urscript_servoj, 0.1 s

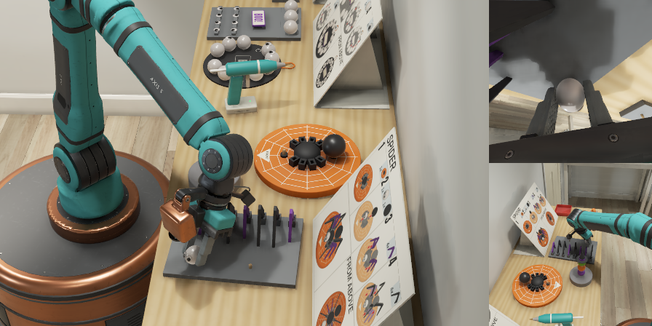R joints 40 6 108 -27 68 99, 483 -482 838, -27 -32 -91, 78 -63 0, 33. Camera 798 -1572 2042, -14 75 -65, 99 16 -3
servoj([0.7051, 0.1092, 1.8826, -0.4709, 1.1802, 1.7328])
rq_move(180)

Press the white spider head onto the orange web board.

servoj([0.6967, 0.0941, 1.8572, -0.4672, 1.2229, 1.7256])
rq_move(193)
